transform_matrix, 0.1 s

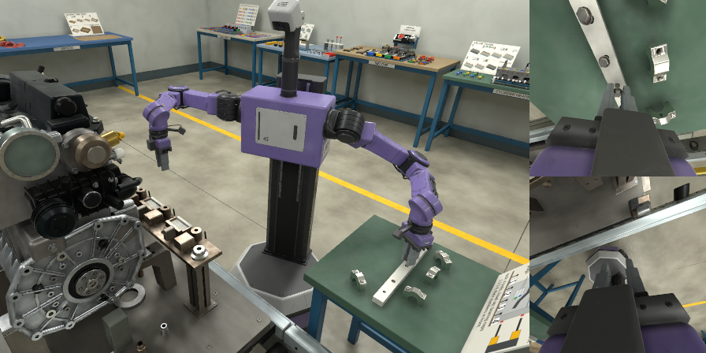R 319 -411 175, 0 0 -100, -50 -86 0, 30. L 330 532 50, 0 0 -100, 78 62 0, 15. Base. Camera 1306 397 823, -81 -31 -49, -38 93 3
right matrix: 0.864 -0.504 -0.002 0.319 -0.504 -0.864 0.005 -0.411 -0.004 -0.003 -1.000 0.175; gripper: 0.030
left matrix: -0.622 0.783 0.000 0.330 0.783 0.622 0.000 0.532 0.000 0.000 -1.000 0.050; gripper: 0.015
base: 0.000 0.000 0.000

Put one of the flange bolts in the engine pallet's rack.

right matrix: 0.864 -0.504 -0.002 0.319 -0.504 -0.864 0.005 -0.411 -0.004 -0.004 -1.000 0.175
left matrix: -0.622 0.783 0.001 0.330 0.783 0.622 0.000 0.532 0.000 0.001 -1.000 0.080; gripper: 0.000
